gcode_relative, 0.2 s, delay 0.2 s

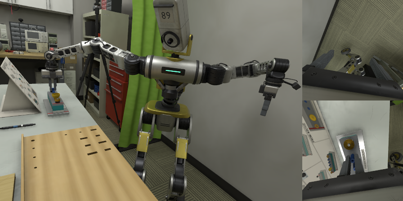R -11 -744 105, 0 0 -100, -66 75 0, 13. L 170 450 207, 0 0 -100, 87 -50 0, 110. Base. Camera 1013 -12 441, -95 -9 -30, -12 99 11

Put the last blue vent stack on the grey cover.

T1 G91 G1 X0.0 Y0.0 Z-4.9 A0.0 B0.0 C0.0 S0.0
